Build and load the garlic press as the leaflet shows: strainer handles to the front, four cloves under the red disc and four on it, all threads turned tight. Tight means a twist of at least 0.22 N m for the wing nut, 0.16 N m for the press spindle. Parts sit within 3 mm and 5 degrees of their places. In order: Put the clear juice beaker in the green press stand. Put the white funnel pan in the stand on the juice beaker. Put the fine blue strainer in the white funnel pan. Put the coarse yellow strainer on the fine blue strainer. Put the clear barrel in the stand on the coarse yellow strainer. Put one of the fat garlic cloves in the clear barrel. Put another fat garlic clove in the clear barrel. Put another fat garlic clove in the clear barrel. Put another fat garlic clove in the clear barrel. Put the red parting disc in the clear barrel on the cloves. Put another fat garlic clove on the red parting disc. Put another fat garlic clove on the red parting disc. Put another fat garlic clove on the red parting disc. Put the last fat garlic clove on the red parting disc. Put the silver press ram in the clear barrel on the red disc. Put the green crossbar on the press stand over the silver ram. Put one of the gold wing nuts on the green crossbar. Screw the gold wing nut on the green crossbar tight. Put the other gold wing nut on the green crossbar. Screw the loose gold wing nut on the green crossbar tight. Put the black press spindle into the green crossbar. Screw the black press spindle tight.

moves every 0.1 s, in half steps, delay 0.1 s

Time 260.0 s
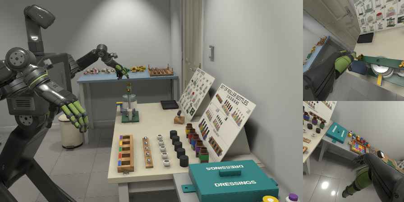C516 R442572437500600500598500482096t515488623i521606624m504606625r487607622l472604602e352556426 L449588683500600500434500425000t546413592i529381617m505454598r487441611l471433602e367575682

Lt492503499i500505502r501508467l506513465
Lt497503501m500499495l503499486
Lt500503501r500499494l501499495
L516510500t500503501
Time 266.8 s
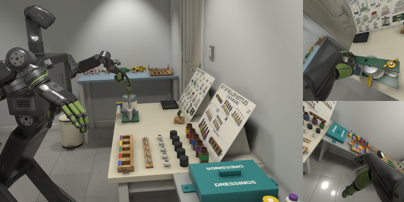C516 R442572437500600500598500482096t515488623i521606624m504606625r487607622l472604602e352556426 L453597676501600500434500425000t533422594i532386619m505460564r490462559l478463555e369574683

L479500507i498505502
L480500513i497506503
L485500520i496506502e479512489
L490500525i496505502e487512490
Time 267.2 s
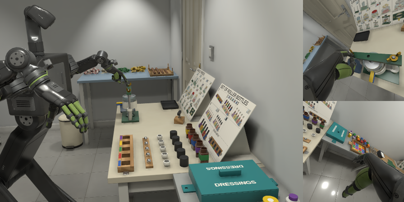C516 R442572437500600500598500482096t515488623i521606624m504606625r487607622l472604602e352556426 L449597677500600500434500425000t533422594i531391622m505460564r490462559l478463555e364575681

L498498526i496502501
L504500525
L511500522i497498500
L518500517i498495498
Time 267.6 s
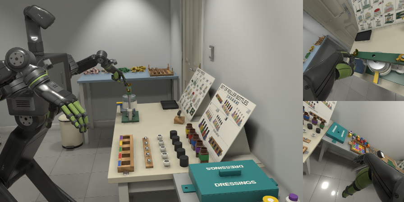C516 R441572437500600500598500482096t515488623i521606624m504606625r487607622l472604602e352556426 L448597682500600500434500425000t533422594i528396624m505460564r490462559l478463555e362577679

L523500512i499494498
L523500506
L524500500i501495498
L525500494i502495498
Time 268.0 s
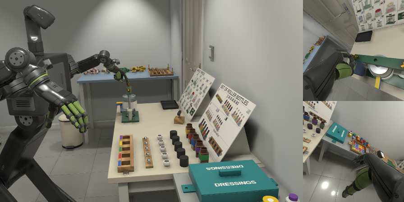C516 R441572437500600500598500482096t515488623i521606624m504606625r487607622l472604602e352556426 L452597684500600500434500425000t533422594i525395623m505460564r490462559l478463555e365575681

L522500487i502495498
L517500480i503494498
L514500474i503495498e519500505
L508500473
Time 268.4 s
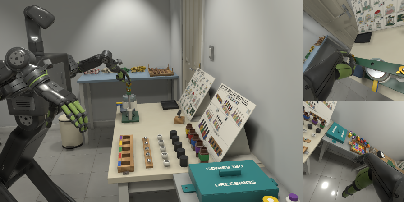C516 R441572437500600500598500482096t515488623i521606624m504606625r487607622l472604602e352556426 L456597681500600500435500424000t533422594i525388621m505460564r490462559l478463555e369573683

L500500474i504500500
L491500476i504502501
L485500479i504503501
L480500485i504504501
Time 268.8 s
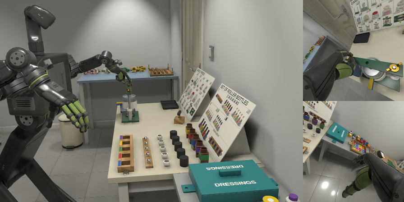C516 R442572437500600500598500482096t515488623i521606624m504606625r487607622l472604602e352556426 L455597677501600500435500424000t533422594i529383619m505460564r490462559l478463555e370573684

L477500492i502504502
L478498499i500508503
L479498507i498509504
L480500513i498507503e480514487
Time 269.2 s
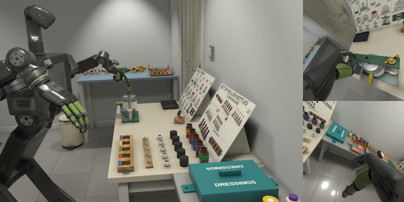C516 R442572437500600500598500482096t515488623i521606624m504606625r487607622l472604602e352556426 L451597676500600500434500425000t533422594i533387619m505460564r490462559l478463555e366575682

L485500518i498505502
L490500523i498504502
L496500526i496503501
L504500527i495500501
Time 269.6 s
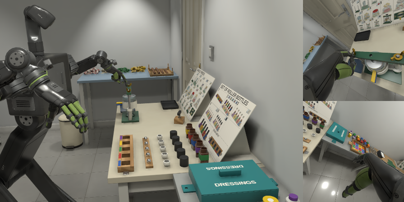C516 R442572437500600500598500482096t515488623i521606624m504606625r487607622l472604602e352556426 L448597679500600500434500425000t533422594i533394623m505460564r490462559l478463555e362577680

L511500524i495498500
L518500517
L523500510i497498499
L523502506i498497499
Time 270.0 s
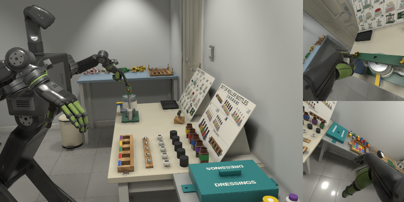C516 R441572437500600500598500482096t515488623i521606624m504606625r487607622l472604602e352556426 L450597683500600500434500425000t533422594i528397624m505460564r490462559l478463555e363576680

L524502500i499495498
L526500492i501493498e527496510
L522494489i502493497
L518482491i504493497
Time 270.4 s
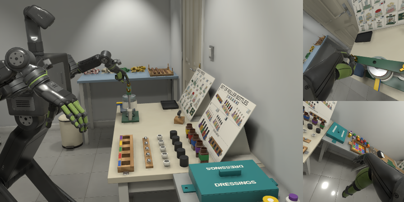C516 R441572437500600500598500482096t515488623i521606624m504606625r487607622l472604602e352556426 L454597683500600500435500424000t533422594i524394623m505460564r490462559l478463555e367575682

L511468492i505493497
L507458493i506494498
L503460494i504497499
L500476498i502502501
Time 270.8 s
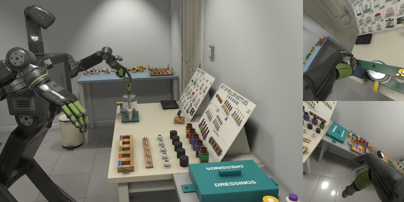C516 R442572437500600500598500482096t515488623i521606624m504606625r487607622l472604602e352556426 L456591682500600500435500424000t533422594i529386620m505460564r490462559l478463555e371573684

Li500504502
Li499504501
Li499502501
Lt500501501i499501500
Lt499511513i496501501m500500501
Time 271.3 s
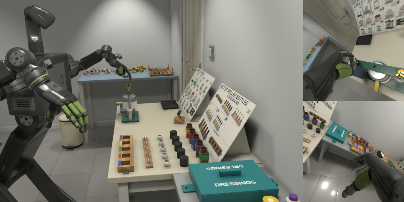C516 R442572437500600500598500482096t515488623i521606624m504606625r487607622l472604602e352556426 L456589682500600500434500425000t533422594i529390621m505460564r490462559l478463555e372572684

Lt496536528i492502502m500499504r500500502
Lt490562530i491503502m501499506r500499504l501500501
Lt487569518i492504502m501497508r500498506l501500502
Lt487556503i494503501m500497506l501499504
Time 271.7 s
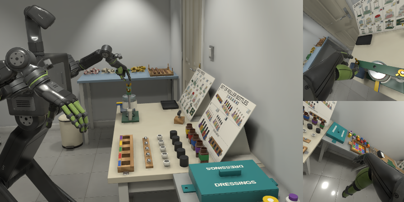C516 R442572437500600500598500482096t515488623i521606624m504606625r487607622l472604602e352556426 L456589682500600500434500425014t529454621i522391623m506459568r490462560l478463555e372572684

Lt491533496m500498504r500499503
Lt495516496i498501500
Lr500499501
L506500503500492500500t499489500i499508501l500499501
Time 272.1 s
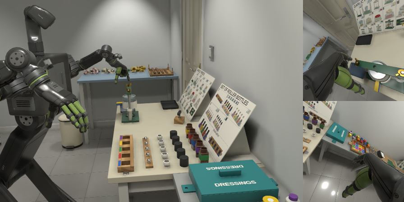C516 R442572437500600500598500482096t515488623i521606624m504606625r487607622l472604602e352556426 L456589682500600500434500425069t516510624i516395624m506456574r490460565l479462559e372572685

L517498511500474500500t500485501i500512501r500500501
L527498520502456502500t500486501i500511500
L536498528502440502500t500488500e565438522
L538500528502436502500t500488500i500508499e570438519
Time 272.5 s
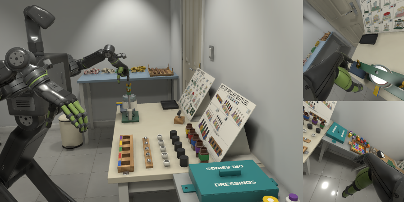C516 R441572437500600500598500482096t515488623i521606624m504606625r487607622l472604602e352556426 L459589684500600500449500414050t515498624i515409626m506456574r490460566l478461560e378568687

L531500521502448500500t500489500i500511500
L520498515502464500500t500489500i500512500
L507498507500482500500t500491500i500512500
Lt500491500i500512500
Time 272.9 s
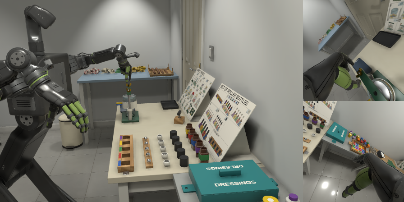C516 R442572437500600500598500482096t515488623i521606624m504606625r487607622l472604602e352556426 L465589689500600500485500401031t515484625i515420625m506456574r490460566l479461560e391559689

Lt500492500i500512500
Lt500491500i500505500
Lt500496500i500506500
Lt500496500
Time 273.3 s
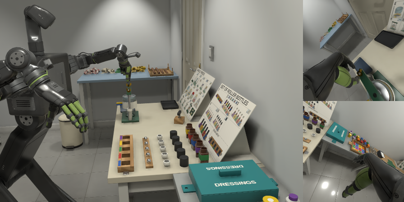C516 R442572437500600500598500482096t515488623i521606624m504606625r487607622l472604602e352556426 L465589689500600500487500401014t515474625i515433626m506456574r490460566l479461560e392559689

Lt500497499i500505499r500500499
Lt500498500i500501500r500499500
L502504498500508500500r500499500
L504510499500514500500
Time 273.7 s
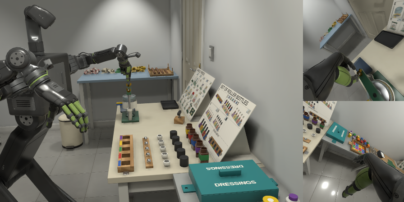C516 R442572437500600500598500482096t515488623i521606624m504606625r487607622l472604602e352556426 L465589689500600500487500401008t515470624i515438625m506456574r490460566l479461560e392559689

L502512500500516500500
L500512500500516500500r500501500
L500516500500512500500
L500520500
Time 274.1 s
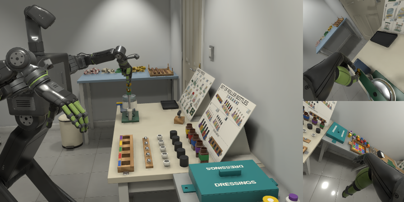C516 R442572437500600500598500482096t515488623i521606624m504606625r487607622l472604602e352556426 L466591689500600500476500403008t515470625i515436626m506456574r490459566l479461560e389559689

L500518500
L500514498500504500500
L500506498500536500500
L500500500498574498500e431524489
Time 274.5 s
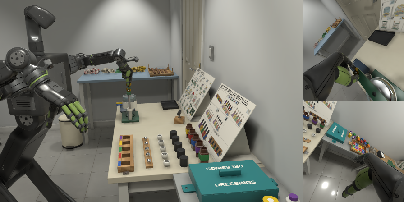C516 R442572437500600500598500482096t515488623i521606624m504606625r487607622l472604602e352556426 L466595689500600500473500404008t515470625i515436626m506456574r490460566l479461560e387560689

L498498502498594498500
L498496500498598498500e432530481
L500498500498596498500i500502499
L502498500499596496500t498499499e470520487
